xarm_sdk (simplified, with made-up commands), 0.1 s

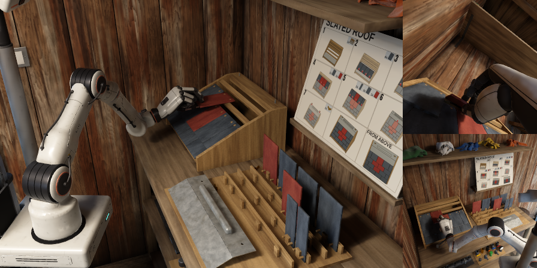R 464 699 170, 85 42 -32, 31 10 95, 1, tips 21 52 177, 34 74 178, 8 75 176, -15 61 79, -31 59 73. Base. Camera 647 -1070 928, -9 88 -46, 100 8 -4
arm.set_servo_cartesian([463.8, 699.1, 170.3, 108.9, -2.5, 115.4])
arm.set_gripper_position(9)
arm.move_thumb(21.1, 51.9, 176.7)
arm.move_index(34.2, 74.1, 177.8)
arm.move_middle(8.3, 75.2, 176.0)
arm.move_ring(-14.7, 61.2, 79.3)
arm.move_little(-31.3, 59.4, 72.5)
base.move(0.0, 0.0, 0.0)

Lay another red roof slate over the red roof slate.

arm.set_servo_cartesian([465.5, 700.3, 157.0, 113.3, -2.2, 113.2])
arm.set_gripper_position(1)
arm.move_thumb(20.6, 51.7, 176.3)
arm.move_index(33.6, 74.6, 177.8)
arm.move_ring(-14.7, 61.1, 79.3)
arm.move_little(-30.6, 59.3, 72.5)
base.move(-0.2, 0.0, 0.0)
